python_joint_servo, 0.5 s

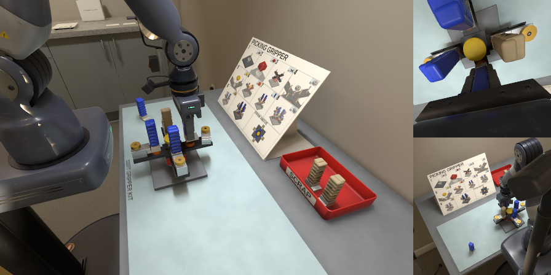R joints 2 34 116 0 30 -2, 384 -9 125, 1 0 -100, -2 100 0, 26. Torso joints 538. Base. Camera 293 -478 466, 23 76 -61, 95 -31 -3
arm.servo_j([0.029, 0.586, 2.019, -0.004, 0.531, -0.042])
arm.gripper.move(0.026)
torso.move(0.538)
base.move(0.000, 0.000, 0.000)

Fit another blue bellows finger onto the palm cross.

arm.servo_j([0.032, 0.618, 2.021, -0.004, 0.498, -0.044])
arm.gripper.move(0.019)
